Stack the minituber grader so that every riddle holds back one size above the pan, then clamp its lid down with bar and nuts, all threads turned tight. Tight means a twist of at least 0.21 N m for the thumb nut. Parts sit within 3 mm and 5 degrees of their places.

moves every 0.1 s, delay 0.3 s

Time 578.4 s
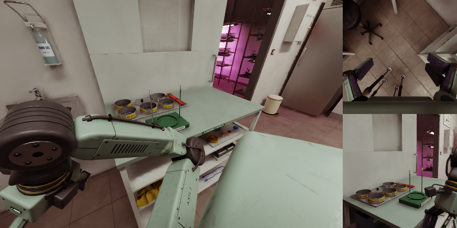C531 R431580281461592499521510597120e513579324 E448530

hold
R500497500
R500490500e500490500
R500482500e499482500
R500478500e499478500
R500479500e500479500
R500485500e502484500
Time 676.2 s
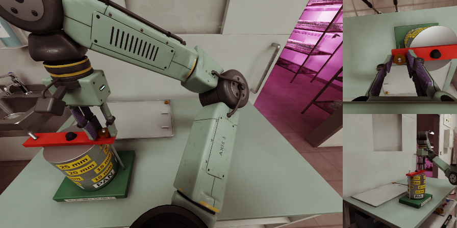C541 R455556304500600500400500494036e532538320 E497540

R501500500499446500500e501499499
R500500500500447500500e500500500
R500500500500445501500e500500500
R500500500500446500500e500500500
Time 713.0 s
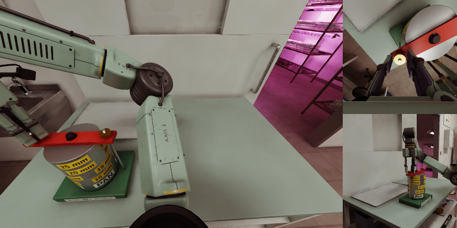C541 R409556302500600500593500463036e485536326 E497540

R501500500500446500500e500500500
R500500500500445500500e500500500
R500500500500444500500e500499500
R500500500500445500500e500499500
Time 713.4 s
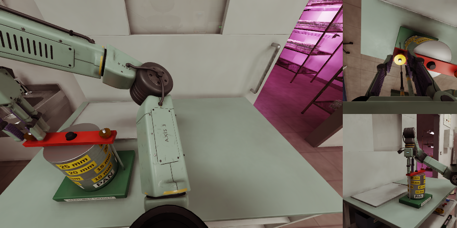C541 R409555302500600500591500542036e485536326 E497540

R500500500500448500500e500500500
R500500500500456500500e500500500
R500500500500471500464e500500500
R500500500500495500500
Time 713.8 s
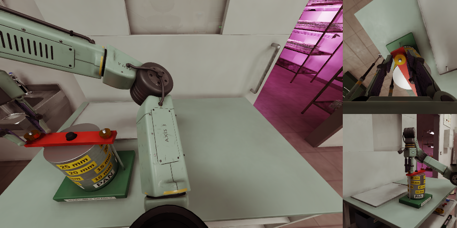C541 R409555302500600500531500595036e485536326 E497540

R500500500500517500500e507490495
R500500500500537500500
R500500500500550500500e513478489
R500500500500555500500e509485493
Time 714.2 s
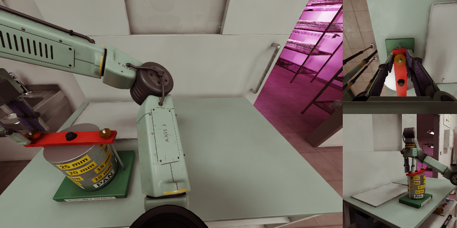C541 R408555302500600500505500600027e485536326 E497540

R500500500500557500500e503496498
R500500500500556500500e500500500
R500500500500556500500e500499499
R500500500500555500500e501499499
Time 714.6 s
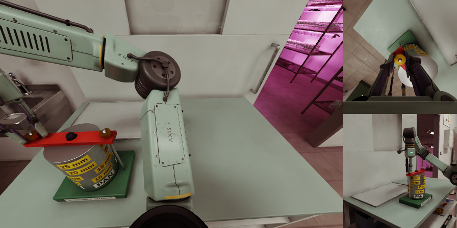C541 R408556302500600500570500571026e489529322 E497540

R501500500500556500500e501498499
R501500500500556500500e501499500
R501500500500555500500e499501501
R501500500500556500500e498503501
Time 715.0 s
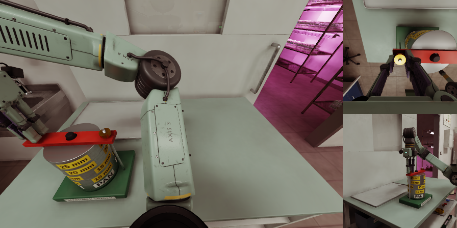C541 R408555302500600500600500495026e490528322 E497540

R500500500500557500500e499501500
R501500499500557500500e500499500
R501500499500556500500e499501501
R501500499500556500500e500498499
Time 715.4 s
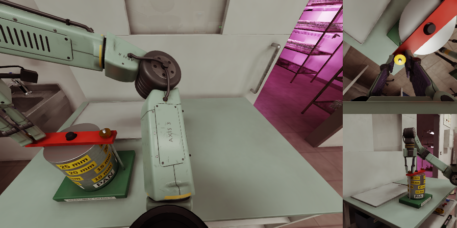C541 R409555302500600500564500423026e490529322 E497540

R500500499500556500500e501497498
R500500499500556500500e499500500
R500500499500556500500e498502501
R500500499500555500500e499500500
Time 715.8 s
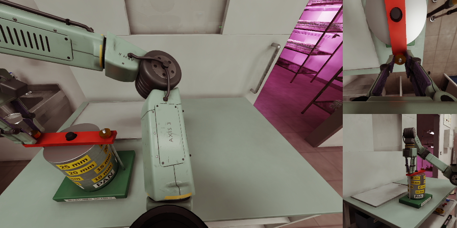C541 R409556302500600500486500401026e490529322 E497540

R500500499500556500500e500499499
R500500499500556500500e499501501
R500500499500556500500e498502501
R500500499500557500500e501497498
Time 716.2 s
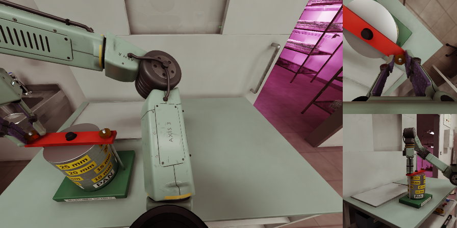C541 R409556302500600500417500444026e490529322 E497540

R500500500500556500500e501498498
R500500500500557500500
R500500500500554500500e506487492
R500500500500543500500e503492495
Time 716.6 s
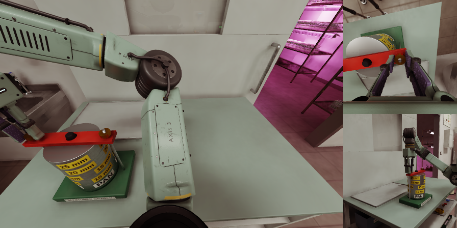C541 R409556302500600500403500525026e490528322 E497540

R500500500500530500500e501497498
R500500500500517500500
R500500500500506500500
hold
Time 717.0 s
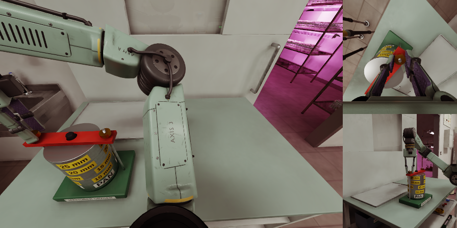C541 R409556302500600500442500582026e492525320 E497540

hold
R500500500500489500510
R500500500500476500500
R500500500500461500500
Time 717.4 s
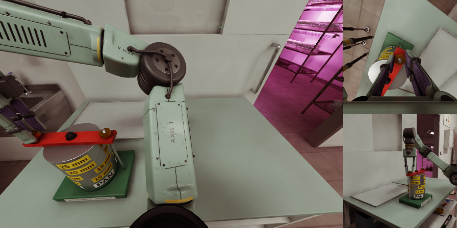C541 R409556302500600500451500587026e492524319 E497540

R500500500500450500500
R500500500500446500500
R500500500500444499500e487518508
R500500500500444499500e493507503
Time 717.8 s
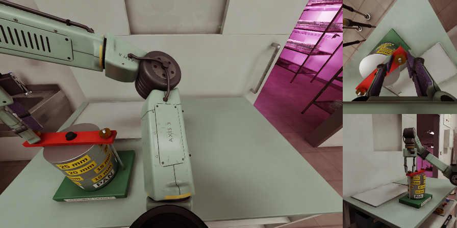C541 R409555302500600500419500558036e490529322 E497540

R500500500500444500500e498501501
R500500500500444500500e500500500
R500500500500445500500e500499499
R500500500500445500500e500499499
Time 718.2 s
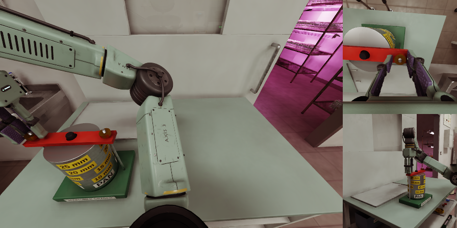C541 R409556302500600500402500479036e485537326 E497540

R500500500500444500500e500500500
R500500500500444500500e500500500
R500500500500444500500e500500500
R500500500500443500500e500500500
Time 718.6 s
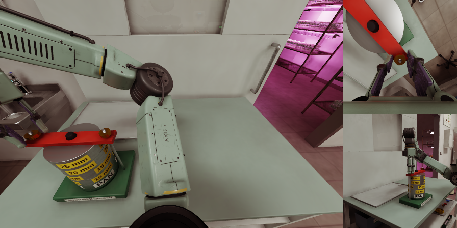C541 R409555302500600500450500413036e485536326 E497540

R500500500500444500500e500499500
R500500500500445500500e500499500
R500500500500444500500e500500500
R500500500500444500500e500500500
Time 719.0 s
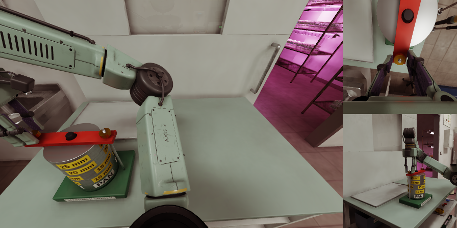C541 R409556302500600500531500405036e485537326 E497540

R500500500500445500500e500500500
R500500500500445500500e500500500
R500500500500444500500e500500500
R500500500500444500500e500499499
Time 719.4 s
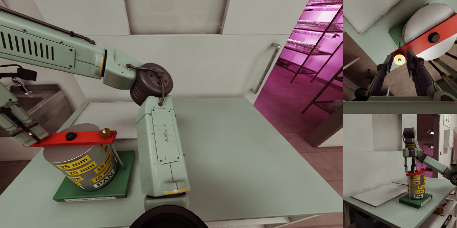C541 R409556302500600500591500459036e485537326 E497540

R500500500500444500500e500499499
R500500500500445500500e500500500
R500500500500444500500e500500500
R500500500500444500500e500500500
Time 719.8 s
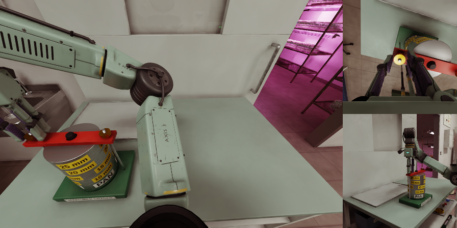C541 R409555302500600500592500540036e485536326 E497540

R500500500500445500500e500499500
R500500500500457500500e500499500
R500500500500471500464e500499500
R500500500500495500500
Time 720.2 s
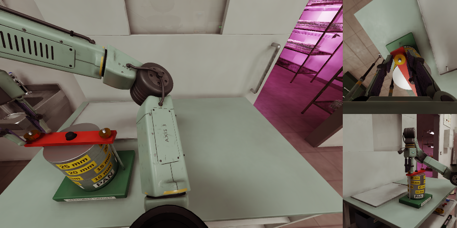C541 R409555302500600500532500595036e485536326 E497540

R500500500500518500500e506490495
R500500500500537500500e511482491
R500500500500549500500
R500500500500554500500e507488494
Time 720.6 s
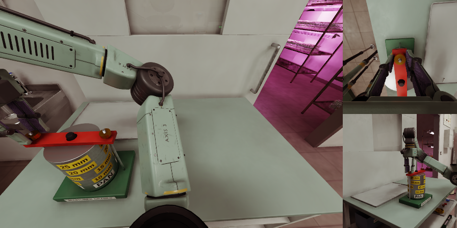C541 R409556302500600500506500600027e485536326 E497540

R500500500500555500500e502496498
R500500500500556500500e502496497
R500500500500557500500e502497498
R500500500500556500500e500500500
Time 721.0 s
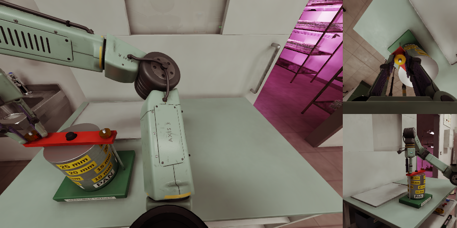C541 R409556302500600500570500571026e489529323 E497540

R501500500500556500500e500500501
R501500500500555500500e500500500
R501500500500556500500e499502501
R500500500500556500500e498503502
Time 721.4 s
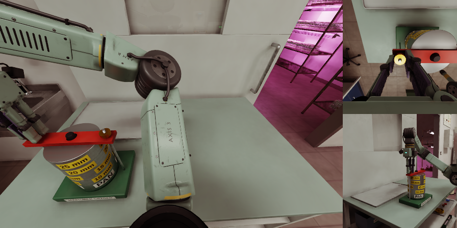C541 R408556302500600500600500495026e490528322 E497540

R500500500500555500500e501497499
R500500499500556500500e502497498
R501500499500557500500e501500500
R501500499500556500500e500501500
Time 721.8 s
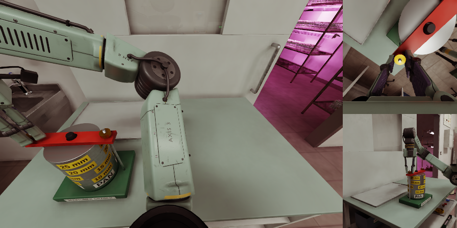C541 R408556302500600500563500423026e489529322 E497540

R500500499500556500500e500500500
R500500499500556500500e499502501
R500500499500556500500e499502501
R500500499500557500500e500500500
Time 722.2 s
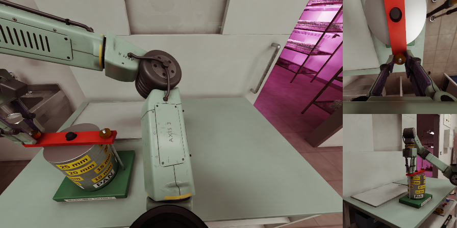C541 R409556302500600500485500401026e490528322 E497540

R500500499500555500500e500500500
R500500499500556500500e498502501
R500500499500555500500e500498499
R500500500500556500500e501496498
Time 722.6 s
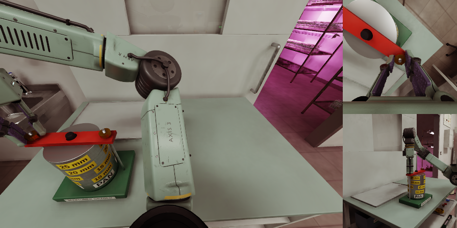C541 R409556302500600500416500446026e490529322 E497540

R500500500500556499500e499500500
R500500500500556499500
R500500500500554500500e506486491
R500500500500545500500e505490493
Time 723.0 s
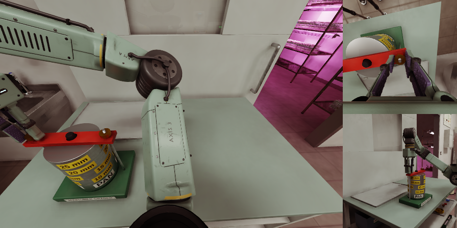C541 R409556302500600500403500525026e490528322 E497540

R500500500500531500500e501497498
R500500500500517500500
hold
R500500500500501500500
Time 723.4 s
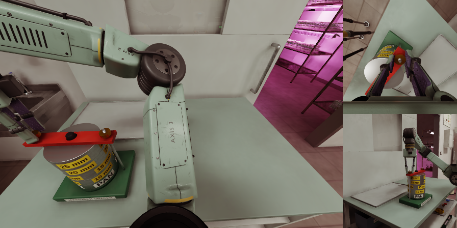C541 R409556302500600500444500583026e492525320 E497540

hold
R500500500500498500510
R500500500500489500500
R500500500500477500500
R500500500500462500500
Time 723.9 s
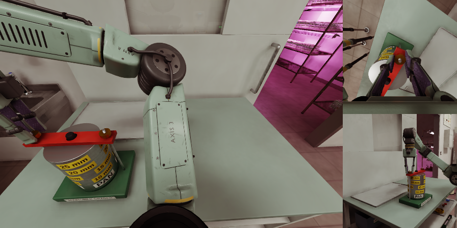C541 R409556302500600500452500588026e492524319 E497540

R500501500500450499500
R500501500500445500500
R500500500500443500500e487518508
R500500500500444500500e494507503
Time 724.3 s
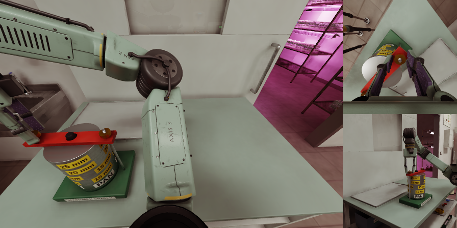C541 R409556302500600500425500567036e490529322 E497540

R500500500500444500500e498501500
R500500500500444500500e499500500
R500500500500444500500e499500500
R500500500500444500500e500499500
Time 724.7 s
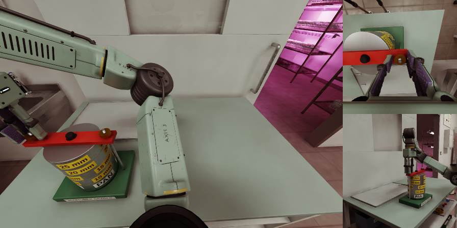C541 R409556302500600500401500490036e485537326 E497540

R500500500500444500500e500499499
R500500500500444500500e500499499
R500500500500445500500e500500500
R500500500500444500500e500500500
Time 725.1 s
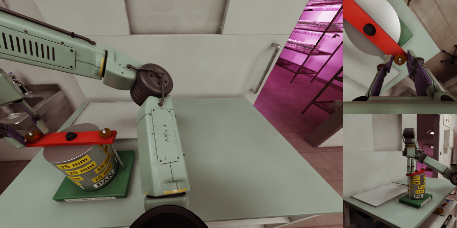C541 R409556302500600500441500419036e485537326 E497540

R500500500500445500500e500500500
R500500500500444500500e500499500
R500500500500444500500e500499500
R500500500500444500500e500500500
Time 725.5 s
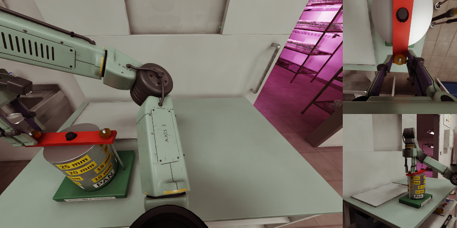C541 R409556302500600500520500402036e485537326 E497540

R500500500500444500500e500500500
R500500500500445500500e500500500
R500500500500444500500e500500500
R500500500500443500500e500500500
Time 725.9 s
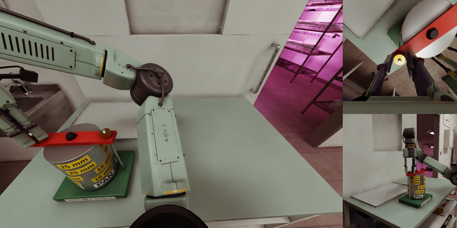C541 R409556302500600500586500450036e485537326 E497540

R500500500499444500500e500500500
R500500500499444500500e500500500
R500500500500444500500e500500500
R500500500500444500500e500500500
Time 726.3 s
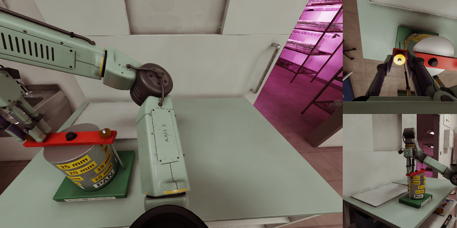C541 R409556302500600500595500530036e485537326 E497540

R500500500500446500500e500500500
R500500500500456500500e501500500
R500500500500470500464e501499499
R500500500500495500500
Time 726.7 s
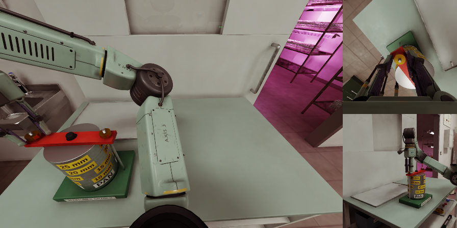C541 R409556302501600500541500591036e485537326 E497540

R500500500500518500500e507490496
R500500500500538500500
R500500500500551500500e514478489
R500500500500555500500e511482490
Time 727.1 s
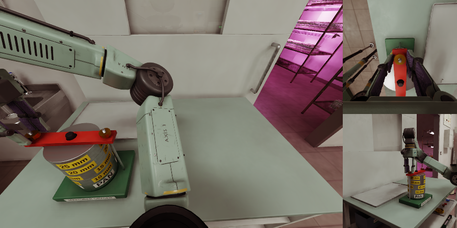C541 R409556302500600500501500600030e485536326 E497540

R500500500500556500500e505491495
R500500500500555500500e501498499
R500500500500556500500e499501501
R500500500500556500500e498502501
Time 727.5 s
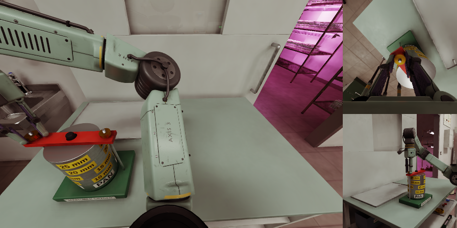C541 R409556302500600500563500577026e490529322 E497540

R500500500500555500500e499501500
R500500500500555500500e499500500
R500500500500556500500e498501501
R500500500500557499500e500498499
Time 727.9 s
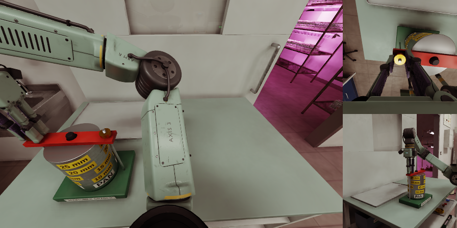C541 R409556302500600500600500505026e490529322 E497540

R500500500500557499500e501496498
R501500500500557500500e500500500
R501500500500556500500e498502501
R500500500500555499500e499500500
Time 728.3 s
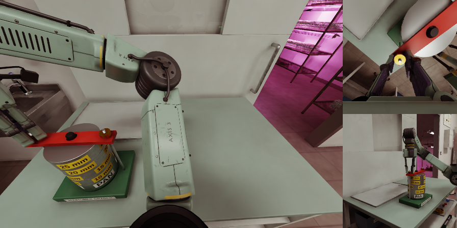C541 R408556302500600500571500430026e490529322 E497540

R500500500500556499500e499499499
R500500500500556500500e499502501
R501500500500557500500e499503502
R501500499500556500500e500500500
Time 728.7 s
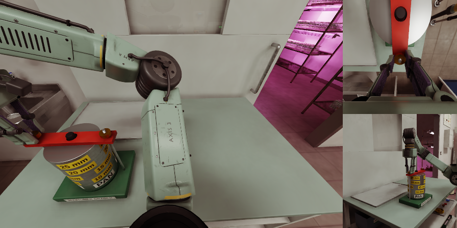C541 R408556302500600500495500400026e490529322 E497540

R500500499500557500500e500499499
R500500499500557500500e500499499
R500500499500556500500e501498499
R500500499500555500500e501498499
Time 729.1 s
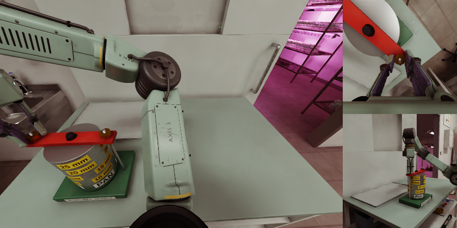C541 R409556302500600500423500436026e490529322 E497540

R500500499500556500500e499501501
R500500499500557500500
R500500499500554500500e507486491
R500500499500544499500e504490493
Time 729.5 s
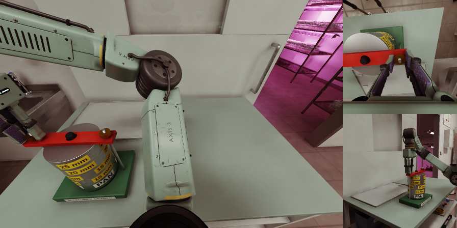C541 R409556302500600500401500514026e490528322 E497540

R500500499500530500500e501496497
R500500499500517500500
hold
hold
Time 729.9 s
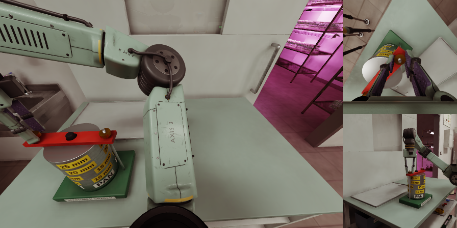C541 R409556302500600500439500579026e492525320 E497540

R500500500500489500510
R500500500500476500500
R500500500500462500500
R500500500500452500500
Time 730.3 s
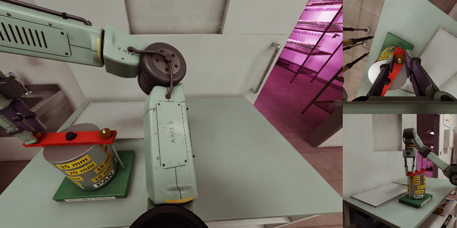C541 R409556302500600500452500588026e492524319 E497540

R499500500500448500500
R500500500500448500500e486519509
R500500500500448499500e492511505
R500500500500448499500e497503501
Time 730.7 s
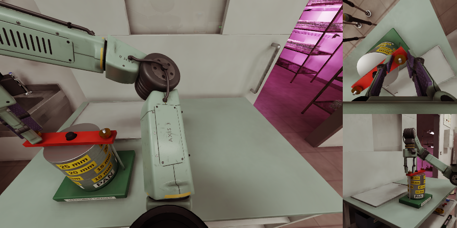C541 R409556302500600500414500552036e488532324 E497540

R500500500500448500500e500500500
R500500500500448500500e501500500
R500500500500448500500e500500500
R500500500500448500500e500500500
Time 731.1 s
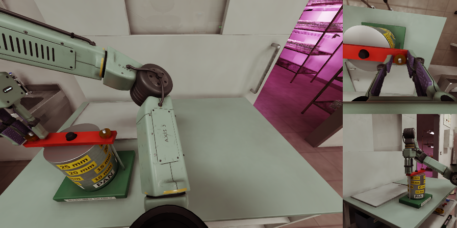C541 R409556302500600500403500476036e485537326 E497540

R500500500500447500500e500500500
R500500500500447500500e500500500
R500500500500448500500e500500500
R500500500500447500500e500500500
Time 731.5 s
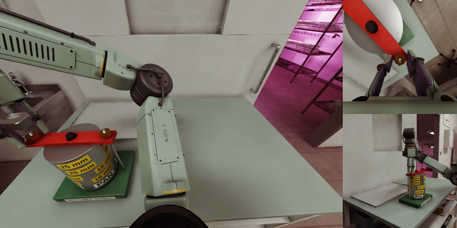C541 R409556302500600500447500415036e485537326 E497540

R500500500500448500500e500499499
R500500500500447500500e500499499
R500500500500447500500e500499500
R500500500500448500500e500499500
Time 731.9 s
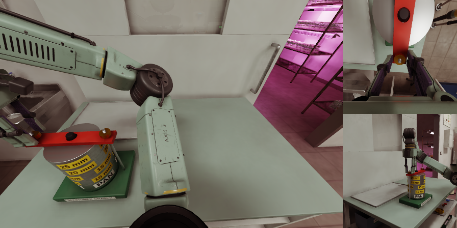C541 R409556302500600500522500402036e485537326 E497540

R500500500500448500500e500500500
R500500500500447500500e500500500
R500500500500448500500e500500500
R500500500500447500500e500500500
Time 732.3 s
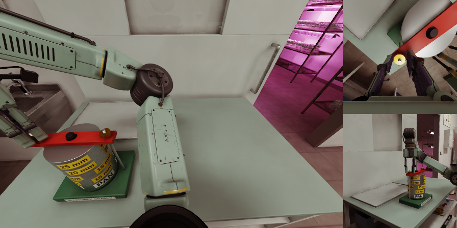C541 R409556302500600500585500447036e485537326 E497540

R500500500500448500500e500500500
R500500500500447500500e500499500
R500500500500447500500e500500500
R500500500500450500500e500500500
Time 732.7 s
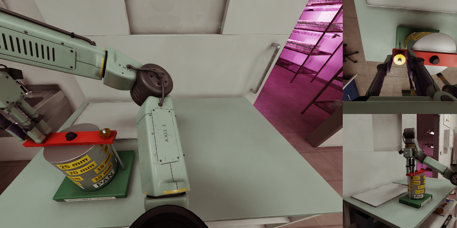C541 R409556302500600500598500522036e485537326 E497540

R500500500500459500500e500500500
R500500500500471500464e500499499
R500500500500495500500
R500500500500518500500e506490496
